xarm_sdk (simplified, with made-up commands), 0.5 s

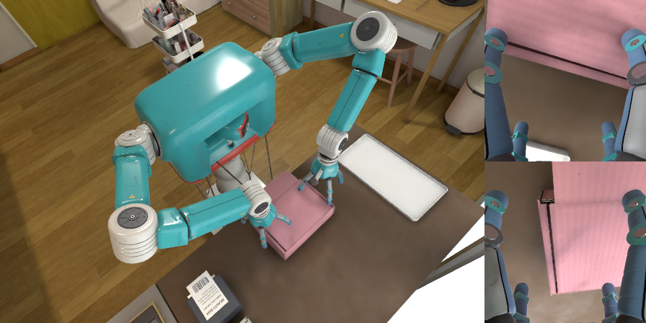R 385 -87 870, -2 11 -99, 70 71 6, 126, tips 0 -72 123, 72 0 123, 0 73 123, -73 0 123. L 397 147 839, 7 -18 -98, -44 -89 13, 126, tips 0 72 123, 73 0 123, 0 -73 123, -72 0 123. Base. Camera 690 -262 1739, -51 25 -82, 61 78 -14
right.set_servo_cartesian([385.0, -86.7, 869.7, 176.4, -5.4, 135.7])
right.set_gripper_position(850)
right.move_thumb(0.0, -72.5, 122.9)
right.move_index(72.3, 0.0, 123.2)
right.move_middle(0.0, 72.6, 123.1)
right.move_ring(-73.0, 0.0, 123.5)
left.set_servo_cartesian([396.6, 147.2, 839.0, 172.5, -8.0, -25.6])
left.set_gripper_position(850)
left.move_thumb(0.0, 71.7, 123.2)
left.move_index(72.7, 0.0, 122.8)
left.move_middle(0.0, -72.6, 122.9)
left.move_ring(-72.4, 0.0, 122.9)
base.move(0.0, 0.0, 0.0)

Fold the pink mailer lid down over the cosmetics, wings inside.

right.set_servo_cartesian([343.4, 2.5, 860.9, 181.9, -1.7, 137.1])
right.move_thumb(0.0, -72.4, 123.6)
right.move_index(72.7, 0.0, 123.0)
right.move_middle(0.0, 72.2, 123.0)
right.move_ring(-72.2, 0.0, 123.5)
left.set_servo_cartesian([403.3, 149.4, 849.4, 172.6, -8.0, -25.6])
left.move_thumb(0.0, 71.4, 123.5)
left.move_index(73.1, 0.0, 122.7)
left.move_middle(0.0, -72.5, 122.8)
left.move_ring(-71.8, 0.0, 123.2)
